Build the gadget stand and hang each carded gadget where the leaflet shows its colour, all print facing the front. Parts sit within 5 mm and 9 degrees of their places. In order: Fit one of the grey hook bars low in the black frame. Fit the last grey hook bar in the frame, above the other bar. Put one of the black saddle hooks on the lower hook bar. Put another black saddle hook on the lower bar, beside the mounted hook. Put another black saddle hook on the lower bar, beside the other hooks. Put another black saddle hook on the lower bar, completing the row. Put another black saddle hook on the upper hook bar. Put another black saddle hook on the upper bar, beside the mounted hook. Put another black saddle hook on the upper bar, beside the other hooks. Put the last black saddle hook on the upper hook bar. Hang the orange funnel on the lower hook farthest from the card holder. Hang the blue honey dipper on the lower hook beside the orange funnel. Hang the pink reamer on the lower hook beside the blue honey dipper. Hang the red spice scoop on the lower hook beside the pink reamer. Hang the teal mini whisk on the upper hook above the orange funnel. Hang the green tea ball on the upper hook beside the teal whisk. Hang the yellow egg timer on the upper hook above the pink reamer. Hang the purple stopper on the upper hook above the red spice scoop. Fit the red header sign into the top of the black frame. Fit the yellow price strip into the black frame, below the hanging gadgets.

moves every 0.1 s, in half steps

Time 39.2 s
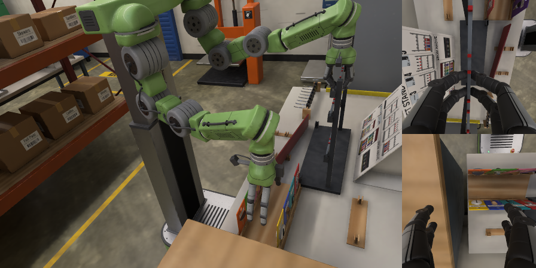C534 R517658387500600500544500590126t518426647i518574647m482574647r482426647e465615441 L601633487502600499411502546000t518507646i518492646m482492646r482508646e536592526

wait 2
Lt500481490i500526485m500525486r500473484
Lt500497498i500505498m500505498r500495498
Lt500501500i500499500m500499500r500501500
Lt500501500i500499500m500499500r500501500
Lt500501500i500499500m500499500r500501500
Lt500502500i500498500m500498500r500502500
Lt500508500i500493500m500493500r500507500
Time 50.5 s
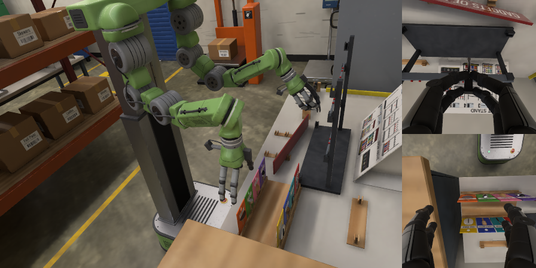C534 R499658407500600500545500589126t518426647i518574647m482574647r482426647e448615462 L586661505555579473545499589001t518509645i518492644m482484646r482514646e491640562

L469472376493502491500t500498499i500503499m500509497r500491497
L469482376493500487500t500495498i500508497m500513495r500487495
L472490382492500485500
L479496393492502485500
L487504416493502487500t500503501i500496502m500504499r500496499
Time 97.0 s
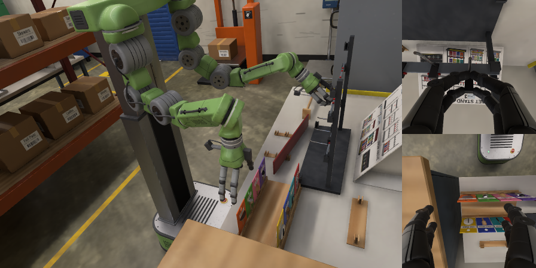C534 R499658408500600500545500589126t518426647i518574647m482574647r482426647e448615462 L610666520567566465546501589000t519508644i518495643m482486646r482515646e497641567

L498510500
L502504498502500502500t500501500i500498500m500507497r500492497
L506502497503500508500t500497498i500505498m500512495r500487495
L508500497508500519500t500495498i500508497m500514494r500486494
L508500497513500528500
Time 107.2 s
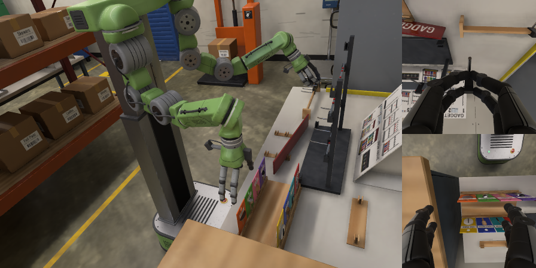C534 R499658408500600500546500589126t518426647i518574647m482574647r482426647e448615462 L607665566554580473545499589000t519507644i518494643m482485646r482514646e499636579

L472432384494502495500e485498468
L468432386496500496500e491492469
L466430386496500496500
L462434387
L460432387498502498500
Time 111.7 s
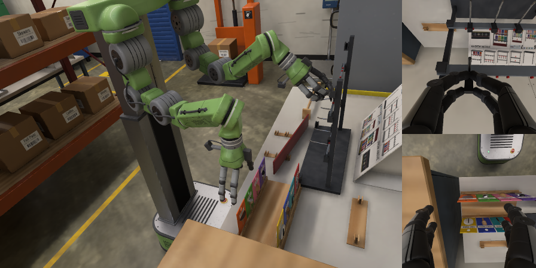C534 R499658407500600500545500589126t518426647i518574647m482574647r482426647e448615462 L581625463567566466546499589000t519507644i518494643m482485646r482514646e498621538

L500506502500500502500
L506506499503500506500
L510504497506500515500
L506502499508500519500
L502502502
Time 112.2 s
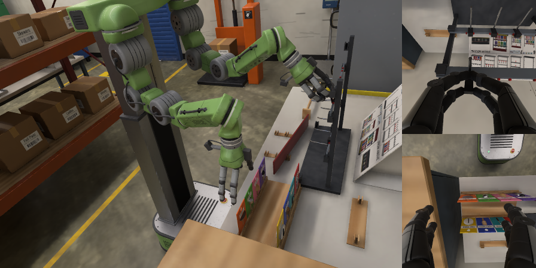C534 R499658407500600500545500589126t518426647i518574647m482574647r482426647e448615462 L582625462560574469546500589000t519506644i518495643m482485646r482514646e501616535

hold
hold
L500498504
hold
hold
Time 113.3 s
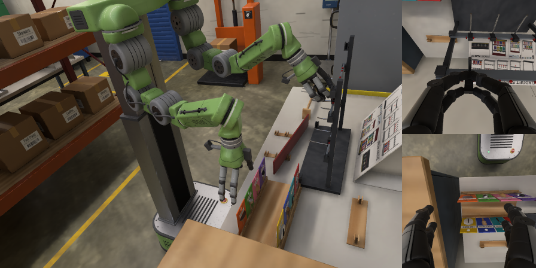C534 R499658407500600500545500589126t518426647i518574647m482574647r482426647e448615462 L583626462553580473546500589000t519506644i518495643m482485646r482514646e504612533

L504508500510500519500
L502508502506500515500
L500506502
L498502504500500502500
L498500504
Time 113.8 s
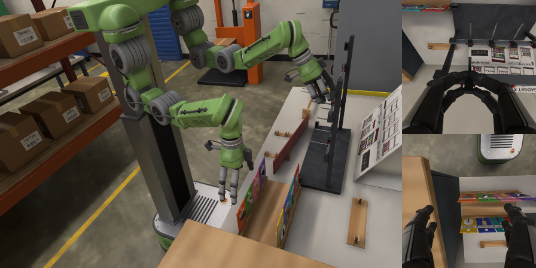C534 R499658407500600500545500589126t518426647i518574647m482574647r482426647e448615462 L583628462546586476546500589000t519507644i518494643m482485646r482514646e508606531

hold
hold
L500500502
L498500502
hold
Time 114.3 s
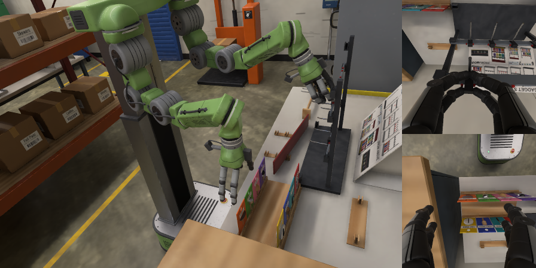C534 R499658407500600500545500589126t518426647i518574647m482574647r482426647e448615462 L583628462546586476546500589000t519507644i518494643m482485646r482514646e508606530

hold
hold
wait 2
Lt500499499i500502499m500512495r500489495
Lt500505501i500496501m500505498r500495498
Lt500511502i500489503m500497500r500503500
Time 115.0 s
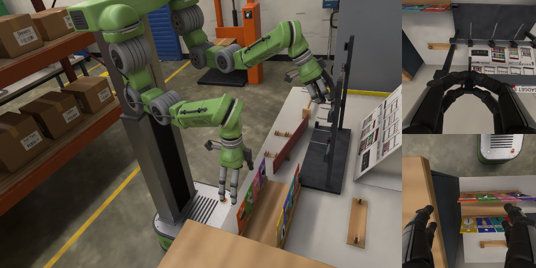C534 R499658407500600500545500589126t518426647i518574647m482574647r482426647e448615462 L583628462546585476546500589000t519508644i518494643m482485646r482515646e508606530

Lt500512502i500486503m500495500r500505500
L500498502m500495500r500506500
Li500494501m500495500
Lr500502500
Lm500499500
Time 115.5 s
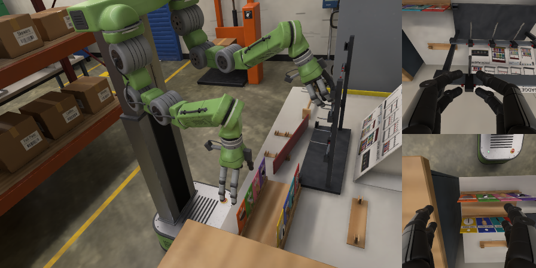C534 R499658407500600500546500589126t518426647i518574647m482574647r482426647e448615462 L583628462546586476546500589024t519520646i518480646m482479646r482521646e508606530

L498498504r500499500
hold
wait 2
L489478509t500499500i500501500
L482462518t500496499i500507498m500506499r500494499
L486466539t500499500i500501500m500501500r500499500
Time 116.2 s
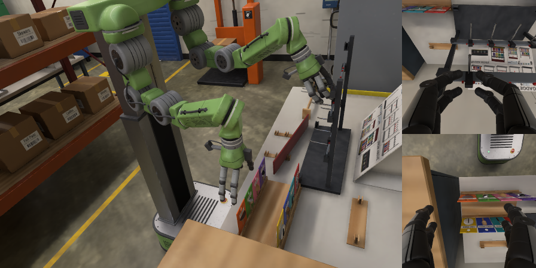C534 R499658407500600500545500589126t518426647i518574647m482574647r482426647e448615462 L581625463546585476546500589021t519519646i518482646m482480646r482519646e507605531

L497484564t500498500i500503500m500502500r500498500
L512502594t500501501i500498501m500499501r500502501
L524520613
L529534624500500500500
L529542626
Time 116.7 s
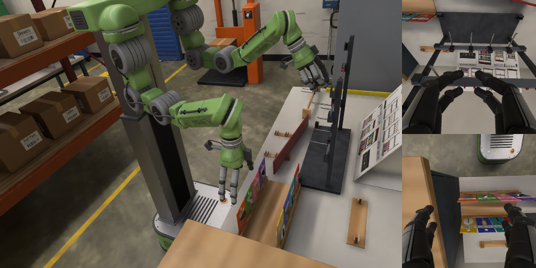C534 R499658407500600500545500589126t518426647i518574647m482574647r482426647e448615462 L585626487546585475546501589020t519518647i518482646m482481647r482518647e505613546

L529548624i500499500
L529550622
L528552620
L528552620
L528554620
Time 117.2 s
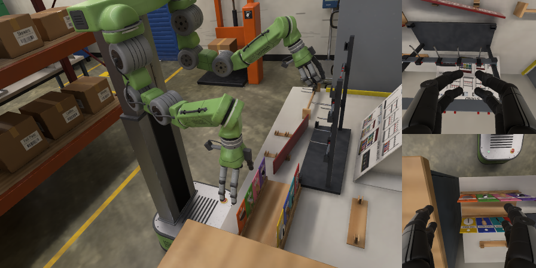C534 R499658407500600500545500589126t518426647i518574647m482574647r482426647e448615462 L593640520546585475546501589021t519518647i518481647m482481647r482519647e502623562

L526556619
L520558619
L518560618
L516560616
L512564614
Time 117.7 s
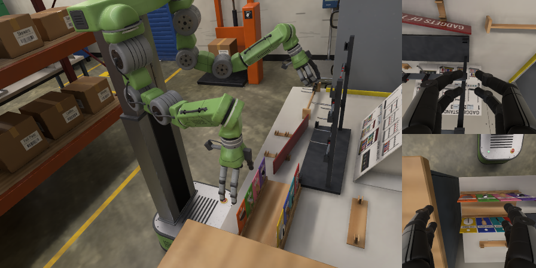C534 R499658408500600500545500589126t518426647i518574647m482574647r482426647e448615462 L600656552546585475546501589021t519518647i518481647m482481647r482519647e499631574

L508568611
L506570611
L502572611
L501572607
L498570600
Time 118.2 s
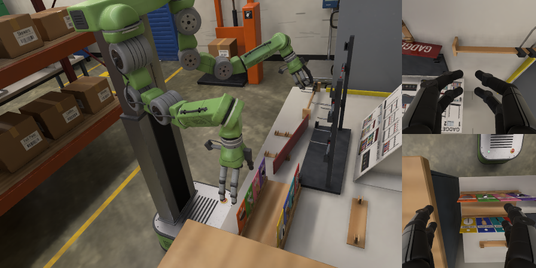C534 R499658408500600500545500589126t518426647i518574647m482574647r482426647e448615462 L602676582546585475546501589021t519518647i518481647m482481647r482519647e498636583

L497564590502498498500
L496552572
L499538552
L499520528
hold
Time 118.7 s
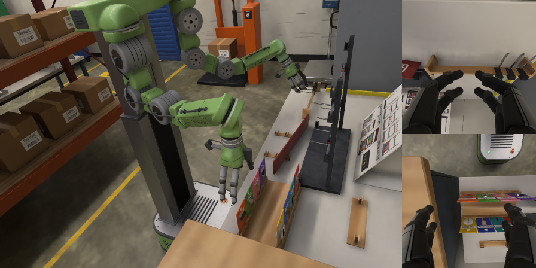C534 R499658408500600500545500589126t518426647i518574647m482574647r482426647e448615462 L602689599547585475546501589021t519518647i518481647m482481647r482519647e500638589

hold
hold
hold
hold
L498498496
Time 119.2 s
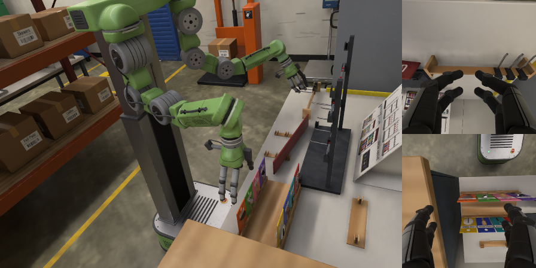C534 R499658408500600500545500589126t518426647i518574647m482574647r482426647e448615462 L602689599547585476545500589021t519518647i518481647m482481647r482519647e500638589

hold
hold
hold
R498496500 L498494500
R498486500e502488498 L498484500e502492500
R498474502e500476500 L498474500e502480500
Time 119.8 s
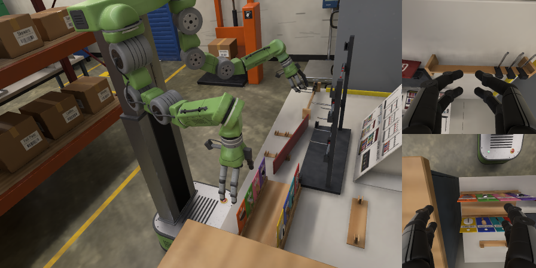C534 R499657408500600500546500589126t518426647i518574647m482574647r482426647e448614462 L602687598547585476545500589021t519518647i518481647m482481647r482519647e500638588

R498470502e500470500 L498470500e502472500
R496480500e500478500 L498480500e500480500
Re502492500
hold
hold
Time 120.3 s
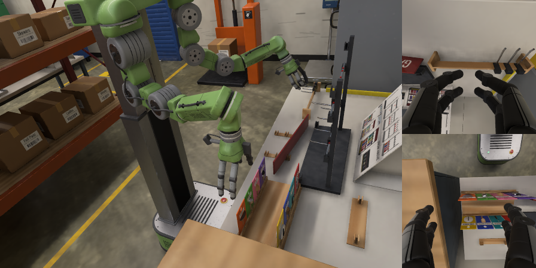C534 R499653408500600500545500589126t518426647i518574647m482574647r482426647e448610462 L602684598547585476545500589021t519518647i518481647m482481647r482519647e500634588

hold
R498498502
B501504500
B505515500
B511529500
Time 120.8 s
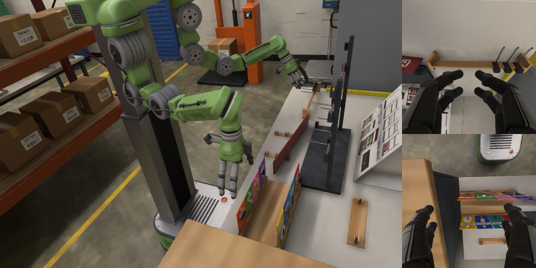C534 R500653409500600500545500589126t518426647i518574647m482574647r482426647e450609464 L603683599547585476545500589021t519518647i518481647m482481647r482519647e502634590

B515539500
B515541500
L505506509 B512535500
B508522500
hold
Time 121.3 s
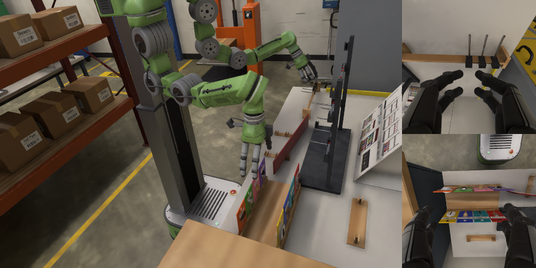C534 R518652425499600499545501589126t518426647i518574647m482574647r482426647e464609477 L620685615546585475545501589021t519518647i518481647m482481647r482519647e516634603

hold
hold
hold
hold
hold
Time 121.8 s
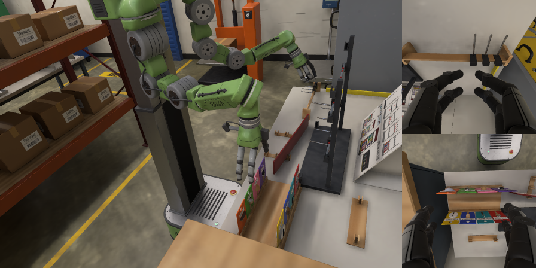C534 R514653422500600500546500589126t518426647i518574647m482574647r482426647e464609477 L617683612547585476545500589021t519518647i518481647m482481647r482519647e516634603

hold
hold
hold
hold
L492494501
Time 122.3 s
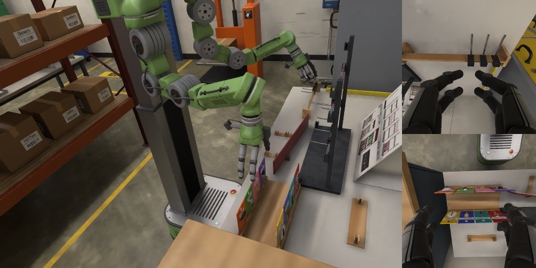C534 R515653423500600500546500589126t518426647i518574647m482574647r482426647e464609477 L618683613547585476545500589021t519518647i518481647m482481647r482519647e516634603

L491498505
L495514506
L498530502
L496534500
L498528500500500498500
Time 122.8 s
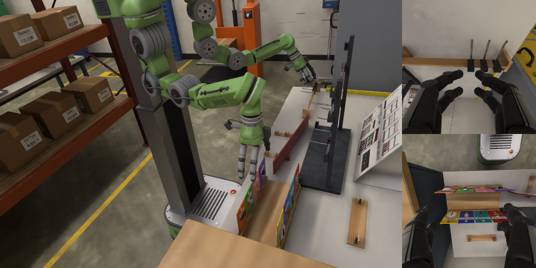C534 R516653423500600500545500589126t518426647i518574647m482574647r482426647e464609477 L617688614546585476545500589021t519518647i518481647m482481647r482519647e515635603

L498518500
hold
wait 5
L498498502
hold
hold
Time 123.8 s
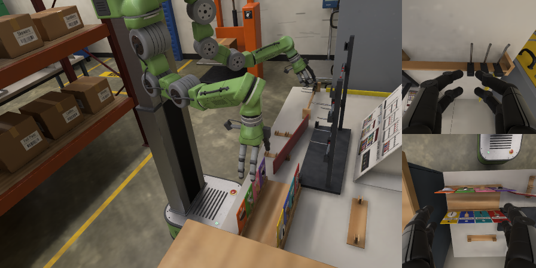C534 R515653423500600500546500589126t518426647i518574647m482574647r482426647e464609477 L617691614547585476546500589021t519518647i518481647m482481647r482519647e515636603

hold
L500514502
L502528502
L502532502
L502530502
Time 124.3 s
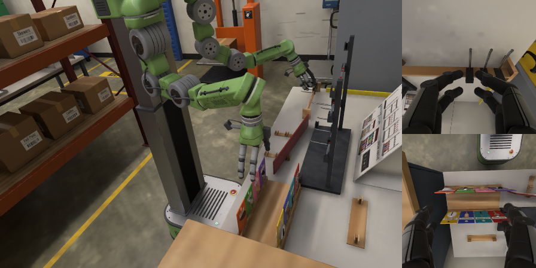C534 R515653423500600500546500589126t518426647i518574647m482574647r482426647e464609477 L618696614547585476546500589021t519518647i518481647m482481647r482519647e516636604

L498524500
L496516498
L494512495
L495510493
hold
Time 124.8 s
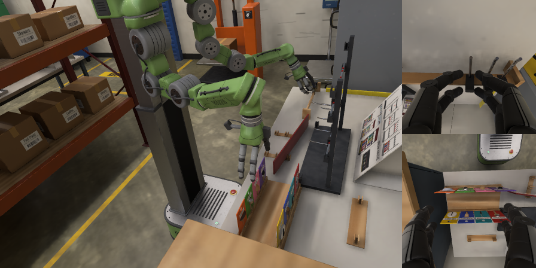C534 R515653423500600500546500589126t518426647i518574647m482574647r482426647e464609477 L617701613547585476546500589021t519518647i518481647m482481647r482519647e515638603

hold
L498498500
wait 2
L498500500t500494500i500505500m500505500r500495500
L498502500
Lt500494500i500505500m500505500r500494500
Lt500499500i500502500m500501500r500499500
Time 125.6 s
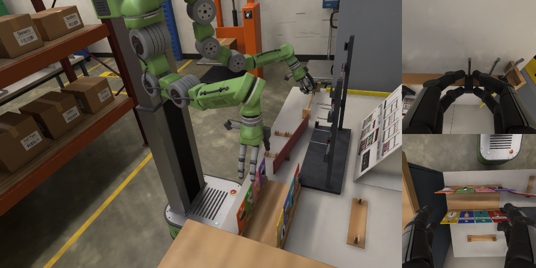C534 R515653423500600500546500589126t518426647i518574647m482574647r482426647e464609477 L617701613547585476546500589011t519513647i518486647m482484647r482516647e515638603

Lt500497498i500504498m500506497r500494497
Lt500494497i500509496m500511495r500489495
Lt500492496i500511495m500514494r500486494
hold
L498494500
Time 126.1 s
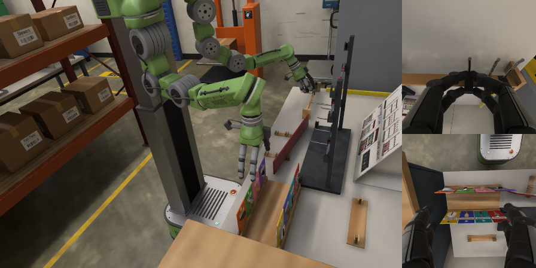C534 R515653423500600500546500589126t518426647i518574647m482574647r482426647e464609477 L617702613547585476545500589000t519507644i518494643m482485646r482515646e515638603

L498476500t500503502i500496502m500505499r500495499
L498456500
L498444498t500503501
L501440494t500498499i500502499m500510496r500490496
L502430480t500494497i500508496m500514494r500486494
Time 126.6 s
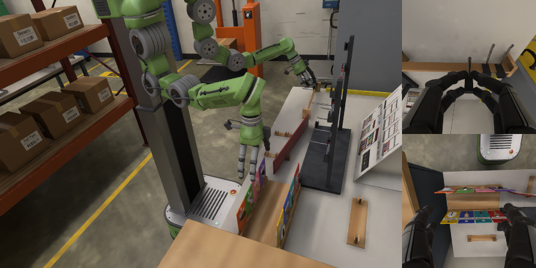C534 R515653423500600500546500589126t518426647i518574647m482574647r482426647e464609477 L617690613547585476545500589003t519509645i518491645m482485647r482515647e515636603

L502420462
L504404446498500500500i500505498m500513495
L502394438t500503502i500496502m500504499r500495499
L501390432498502498500
L502390428t500503501
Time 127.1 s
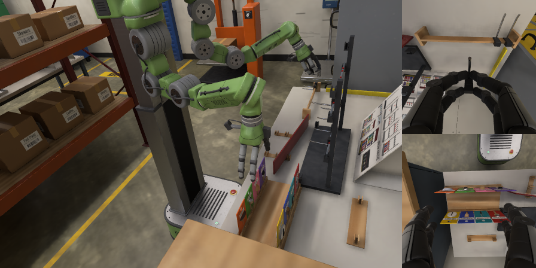C534 R515653423500600500546500589126t518426647i518574647m482574647r482426647e464609477 L618665599548584476545500589001t519508645i518492644m482485647r482515647e514631599

L500392424t500498499i500503499m500510497r500490496
L494396421498500498500t500495497i500508496m500514494r500486494
L489402414496500498500
L484410406496502498500i500505498
L476418399496502496500t500503501i500496502m500504498r500495498
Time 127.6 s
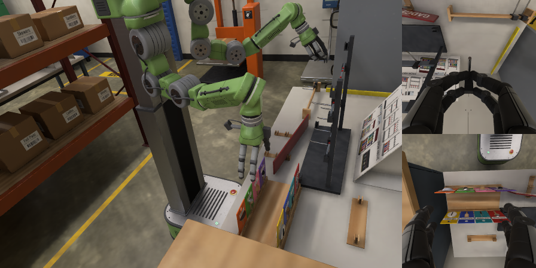C534 R515653423500600500546500589126t518426647i518574647m482574647r482426647e464609477 L616638576550583475545500589000t519507644i518494643m482485646r482514646e517622592

L471426396497500494500
L465434394495500493500
L461442389495502493500t500498500i500502499m500510497r500491497
L459446389495502493500t500495498i500507497m500514495r500486495
L459450389495502493500t500495498
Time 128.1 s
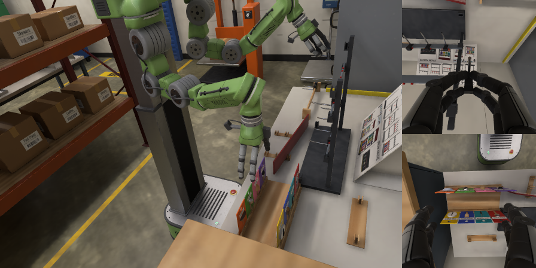C534 R515653423500600500546500589126t518426647i518574647m482574647r482426647e464609477 L607621547555579472545500589000t519507645i518493644m482485646r482514646e514618583

L460456387495500493500r500487495
L458460385495500491500t500503501i500496501m500505498r500496498
L458472383495502491500m500505498
L460482381495502491500m500505499
L462494379495500491500t500498499i500502499m500509497r500490497
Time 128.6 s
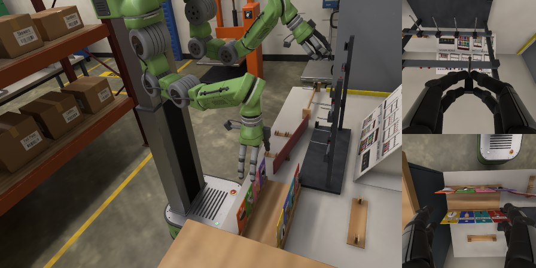C534 R515653422500600500546500589126t518426647i518574647m482574647r482426647e464609477 L597612515561573469545500589003t519509645i518491644m482485646r482515646e512615571

L462502379495500491500t500495498i500507497m500514495r500486495
L465508390495502491500t500495498
L472510405495502493500
L483512428494502495500t500500501i500500501m500509497r500491497
L495516449496500496500t500503502i500496502m500505499r500495499
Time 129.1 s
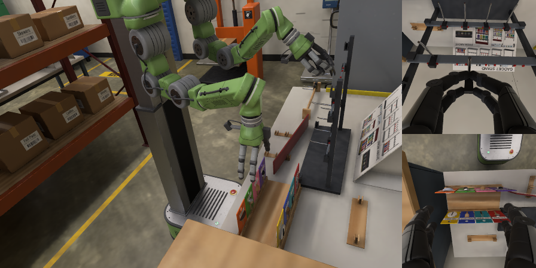C534 R515653422500600500546500589126t518426647i518574647m482574647r482426647e464609477 L589614486565568467545500589000t519507644i518493643m482485646r482515646e509615558

L507520471t500503501
L512520483t500501499i500499500m500507497r500493497
L511512495t500496498i500505498m500512495r500488495
Lt500495498i500508497m500514495r500486495
Lm500513495r500486495
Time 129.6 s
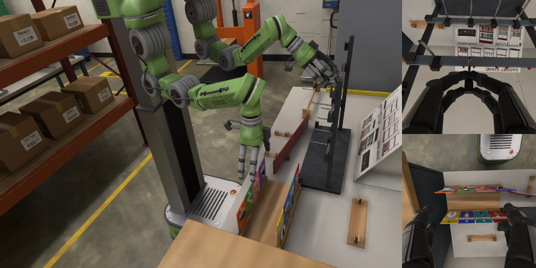C534 R515653422500600500546500589126t518426647i518574647m482574647r482426647e464609477 L591618481566567467545500589000t519507644i518493644m482485646r482515646e510615556

L498498504t500500501i500501500m500509497r500491497
Lt500503501i500496501m500505498r500495498
Li500496501
Lt500501500i500499501m500507498r500493498
Lt500496498i500505498m500512495r500488495
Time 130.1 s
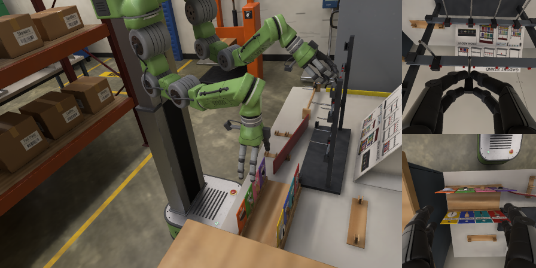C534 R515653422500600500546500589126t518426647i518574647m482574647r482426647e464609477 L591618481566567466545500589003t519509645i518491645m482485646r482515647e510615556

Lt500495498i500507497m500514495r500486495
Li500506497
Lt500499500i500501500m500509497r500491497
Lt500503501i500496501m500505498r500495498
hold
Lt500501500i500499500m500507497r500493497
L500498504t500496498i500505498m500512495r500488495
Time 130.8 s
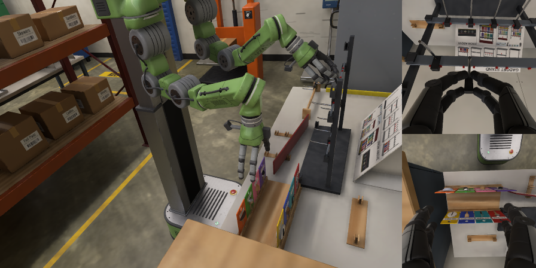C534 R515653422500600500546500589126t518426647i518574647m482574647r482426647e464609477 L591618481566567466545500589002t519509645i518491644m482485646r482515646e510615556

L499498506t500495498i500507497m500514495r500486495
hold
Lt500500501i500501500m500509497r500491497
Lt500503502i500496502m500504499r500495499
Lt500503501
L500502504t500501500i500499501m500507498r500493498
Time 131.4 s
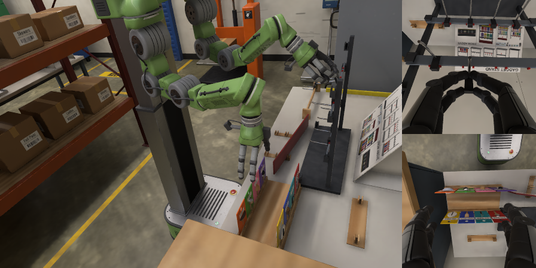C534 R515653422500600500546500589126t518426647i518574647m482574647r482426647e464609477 L591618482566567466545500589002t519509645i518491645m482485647r482515647e510615556

L498506504t500496498i500505497m500512495r500488495
L498510504t500495497i500508496m500514494r500486494
L498510504500502500500t500496498i500506497
L498510504t500499500i500501500m500510497r500490496
L498510504t500503502i500496502m500504499r500495498
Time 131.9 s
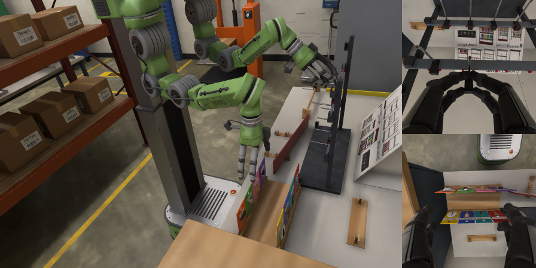C534 R515653422500600500546500589126t518426647i518574647m482574647r482426647e464609477 L591621482566567466546500589000t519507644i518494643m482485646r482514646e510617557

L498510502
L498510502t500501500i500499500m500508497r500493497
L498510504t500496498i500506497m500513495r500487495
L498510504t500495498i500507497m500514495r500486495
L498510504t500496498
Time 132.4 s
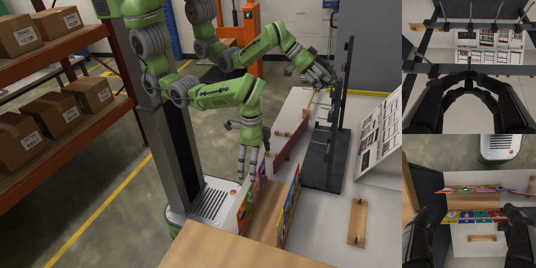C534 R515653422500600500546500589126t518426647i518574647m482574647r482426647e464609477 L591624482566567466546500589000t519507644i518494643m482485646r482514646e509618558

L500510504t500499500i500500501m500509497r500491497
L504506500504500504500t500503501i500496502m500505498r500495498
L508502499505500511500
L508502497510500519500t500501500i500498500m500507498r500494498
L508502499513500528500t500497499i500505498m500512496r500489496
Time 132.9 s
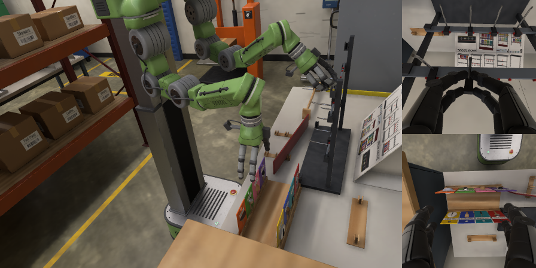C534 R515653422500600500546500589126t518426647i518574647m482574647r482426647e464609477 L592626481560573469546500589002t519509645i518491645m482484646r482514646e512615555

L510504499513500530500t500495498i500507497m500514495r500487495
L508504499511502525500
L504506502510502519500
L500506504505500511500
L498506504
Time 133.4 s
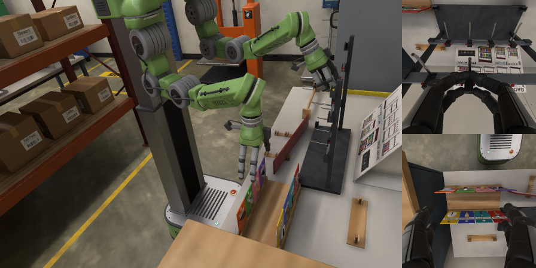C534 R515653422500600500545500589126t518426647i518574647m482574647r482426647e464609477 L593628481544587477546500589000t519506644i518495643m482485646r482514646e520605550

hold
hold
hold
hold
hold
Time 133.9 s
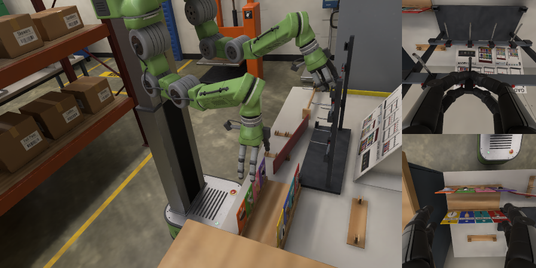C534 R515653422500600500546500589126t518426647i518574647m482574647r482426647e464609477 L593628481544587477546500589000t519507644i518494643m482485646r482514646e520605550

hold
hold
hold
hold
L498502502
